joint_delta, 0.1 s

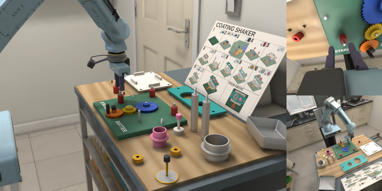R joints -10 42 15 99 -28 48 20, 561 181 954, 0 0 -100, 0 -100 0, 34. Torso joints 578. Camera 201 -891 1367, 36 85 -38, 92 -40 -2

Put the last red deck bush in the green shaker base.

R459518498445496544510500
